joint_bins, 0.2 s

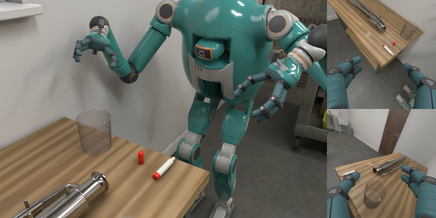R joints 46 26 23 123 59 -80 55, 572 -212 283, 75 60 -27, 66 -68 32, 93, tips 0 -58 146, 12 53 147, -12 53 147. L joints 43 58 15 115 -97 87 -94, 521 275 239, 48 -54 -69, -67 -73 11, 94, tips 0 58 146, 12 -53 147, -12 -53 147. Torso joints 408. Camera 1222 443 570, -76 -46 -46, -53 85 1

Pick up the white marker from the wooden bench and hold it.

130 125 110 99 140 148 69 157 128 132 128 128 123 128 128 123 128 153 122 83 132 93 135 178 160 128 125 128 128 134 128 128 134 128 128
